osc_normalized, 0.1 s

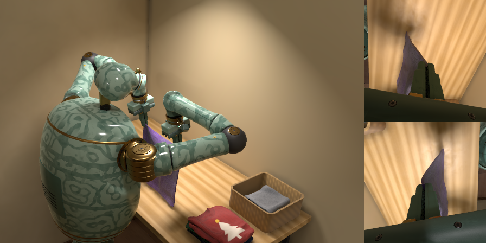R 360 -74 291, 18 0 -98, -98 -1 -18, 3. L 367 173 293, 21 0 -98, 98 -1 21, 3. Base. Camera -548 -1109 1041, 60 68 -42, 76 -64 6

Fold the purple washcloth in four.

[0.052, 0.000, -0.050, 0.000, 0.000, 0.000, 1.00, 0.049, 0.004, -0.047, 0.000, 0.000, 0.000, 0.99, 0.000, 0.000, 0.000]
